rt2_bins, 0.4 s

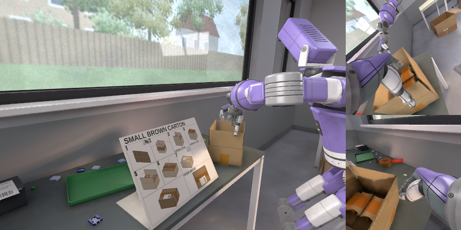R 480 -211 174, -4 53 -85, 100 2 -3, 0, tips 15 41 124, 21 51 126, 4 50 125, -12 51 122. L 403 43 194, 5 -14 -99, 1 99 -14, 96, tips 15 12 123, 21 -106 124, 4 -106 125, -12 -107 121. Base. Camera 384 1050 477, 34 -92 -22, -94 -35 2

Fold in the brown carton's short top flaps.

0 128 128 118 128 128 128 255 128 128 128 128 128 128 128 128 128 128 128 128 128 128 117 128 128 130 0 128 128 128 128 128 128 128 128 128 128 128 128 128 128 128
